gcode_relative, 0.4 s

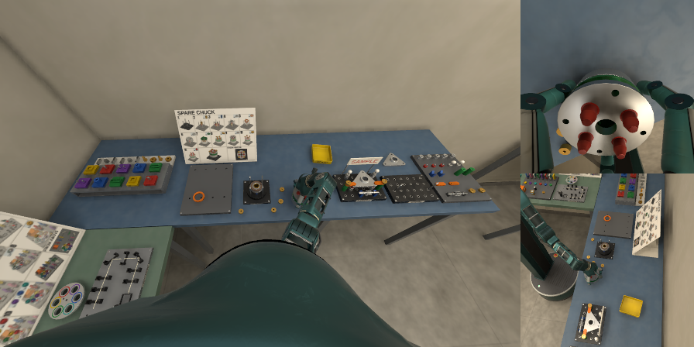R 560 -142 26, 0 0 -100, -79 -61 0, 101, tips 0 -61 153, 50 29 153, -50 29 153. Base. Head 8 54. Camera 102 10 837, 58 8 -81, 14 -99 0

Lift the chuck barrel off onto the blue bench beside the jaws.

G91 G1 X0.0 Y0.0 Z0.0 A0.0 B0.0 C0.0 S122.7
M100 (thumb) 0.0 -12.9 0.0
M100 (index) 13.5 8.2 0.2
M100 (middle) -11.6 7.5 0.3
